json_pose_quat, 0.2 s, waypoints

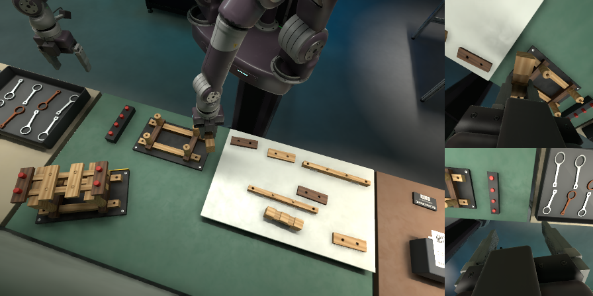R 510 -396 224, 0 0 -100, 64 -77 0, 94. L 341 92 132, 0 1 -100, 79 -62 0, 30. Base. Camera 650 388 819, -38 -28 -88, -67 74 5
{"right": {"position": [0.510, -0.396, 0.224], "rotation": [0.001, 0.941, 0.340, -0.001], "gripper": 0.094}, "left": {"position": [0.341, 0.092, 0.132], "rotation": [0.003, -0.899, -0.437, -0.004], "gripper": 0.030}, "base": [0.000, 0.000, 0.000]}

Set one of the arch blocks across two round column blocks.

{"left": {"position": [0.364, 0.041, 0.133], "rotation": [-0.005, -0.923, -0.385, 0.000], "gripper": 0.020}, "base": [0.000, 0.000, -0.001]}
